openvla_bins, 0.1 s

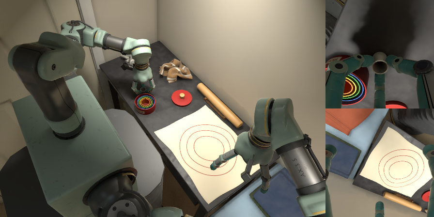R 227 161 686, -2 60 80, -55 -67 50, 142, tips 0 -82 147, 71 41 147, -71 41 147. L -93 -90 1147, -2 61 79, -17 -79 60, 23, tips 0 20 146, 17 -10 145, -16 -9 145. Base. Camera 1732, 2 -60 -80

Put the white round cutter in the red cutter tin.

128 128 128 128 128 128 255 128 128 128 128 128 128 128 128 128 128 128 127 128 128 128 15 128 128 128 128 128 128 128 128 128 128 128 128
